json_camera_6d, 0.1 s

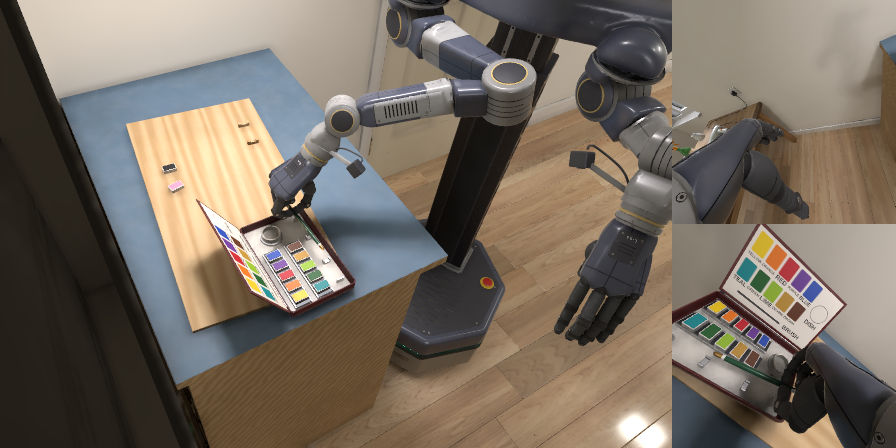R -91 -20 1085, -7 63 77, -85 36 -37, 0, tips 18 37 106, 19 54 108, 6 45 65, -10 42 57, -22 41 52. L 352 111 766, -8 64 77, 51 -64 58, 96, tips 15 12 123, 21 -106 124, 4 -106 125, -13 -107 122, -28 -104 102. Base. Camera 877, 8 -64 -76
{"right": {"position": [-0.091, -0.020, 1.085], "rotation": [0.516, 0.684, -0.516, -0.854, 0.365, -0.371], "gripper": 0.000, "thumb": [0.018, 0.037, 0.106], "index": [0.019, 0.054, 0.108], "middle": [0.006, 0.045, 0.065], "ring": [-0.010, 0.042, 0.057], "little": [-0.022, 0.041, 0.052]}, "left": {"position": [0.352, 0.111, 0.766], "rotation": [-0.857, -0.436, 0.275, 0.510, -0.635, 0.580], "gripper": 0.096, "thumb": [0.015, 0.012, 0.123], "index": [0.021, -0.106, 0.124], "middle": [0.004, -0.106, 0.125], "ring": [-0.013, -0.107, 0.122], "little": [-0.028, -0.104, 0.102]}, "base": [0.000, 0.000, 0.000]}

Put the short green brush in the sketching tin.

{"right": {"position": [-0.063, 0.003, 1.074], "rotation": [0.520, 0.681, -0.515, -0.852, 0.372, -0.368], "gripper": 0.000, "thumb": [0.018, 0.040, 0.105], "index": [0.020, 0.051, 0.106], "middle": [0.006, 0.044, 0.065], "ring": [-0.010, 0.041, 0.058], "little": [-0.021, 0.040, 0.053]}, "left": {"position": [0.352, 0.111, 0.767], "rotation": [-0.857, -0.436, 0.275, 0.510, -0.635, 0.580], "gripper": 0.096, "thumb": [0.015, 0.012, 0.123], "index": [0.021, -0.106, 0.124], "middle": [0.004, -0.106, 0.125], "ring": [-0.013, -0.107, 0.122], "little": [-0.028, -0.104, 0.102]}, "base": [0.000, 0.000, 0.000]}
